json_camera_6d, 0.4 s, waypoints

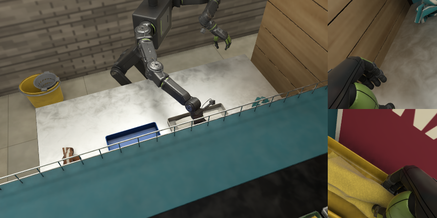R 238 160 1513, 18 59 79, 40 69 -61, 16, tips 17 32 124, 21 63 125, 4 63 125, -13 63 121, -28 64 109. L 381 -405 1834, 18 68 71, -89 -19 41, 41, tips 15 -19 124, 21 -75 125, 4 -75 125, -12 -75 121, -27 -77 110. Base. Camera 2164, -2 -64 -77
{"right": {"position": [0.238, 0.160, 1.513], "rotation": [0.900, -0.422, 0.112, 0.398, 0.688, -0.608], "gripper": 0.016, "thumb": [0.017, 0.032, 0.124], "index": [0.021, 0.063, 0.125], "middle": [0.004, 0.063, 0.125], "ring": [-0.013, 0.063, 0.121], "little": [-0.028, 0.064, 0.109]}, "left": {"position": [0.381, -0.405, 1.834], "rotation": [-0.412, 0.710, -0.571, -0.893, -0.189, 0.409], "gripper": 0.041, "thumb": [0.015, -0.019, 0.124], "index": [0.021, -0.075, 0.125], "middle": [0.004, -0.075, 0.125], "ring": [-0.012, -0.075, 0.121], "little": [-0.027, -0.077, 0.110]}, "base": [0.000, 0.000, 0.000]}

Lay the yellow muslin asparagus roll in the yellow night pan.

{"right": {"position": [0.239, 0.168, 1.515], "rotation": [0.907, -0.394, 0.146, 0.399, 0.700, -0.593], "gripper": 0.039, "thumb": [0.014, 0.017, 0.124], "index": [0.021, 0.073, 0.125], "middle": [0.004, 0.072, 0.125], "ring": [-0.013, 0.073, 0.121], "little": [-0.028, 0.075, 0.109]}, "left": {"position": [0.381, -0.403, 1.833], "rotation": [-0.412, 0.711, -0.570, -0.893, -0.189, 0.409], "gripper": 0.041, "thumb": [0.015, -0.020, 0.124], "index": [0.021, -0.074, 0.125], "middle": [0.004, -0.074, 0.125], "ring": [-0.013, -0.075, 0.121], "little": [-0.027, -0.077, 0.110]}, "base": [0.000, 0.000, 0.000]}
